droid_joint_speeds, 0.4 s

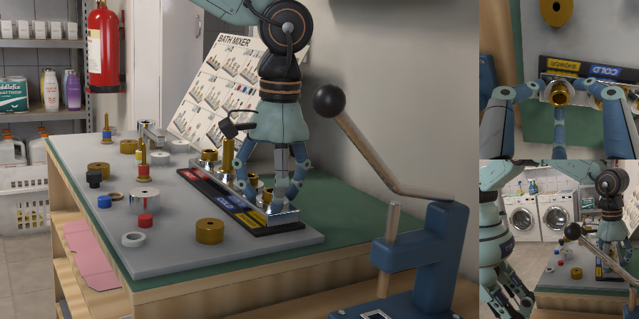R joints 23 56 54 3 63 -95, 604 -258 56, 1 0 -100, 33 94 0, 52, tips 0 -34 146, 30 17 146, -30 18 146. Torso joints 285. Base. Camera 239 -889 325, 42 86 -28, 91 -42 5

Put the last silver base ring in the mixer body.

[0.00, -0.06, 0.00, 0.00, 0.05, 0.00, 0.60, 0.000, 0.000, 0.000, 0.003, 0.003, 0.000, 0.000, 0.000, 0.000, 0.000, 0.000, 0.000, 0.000]
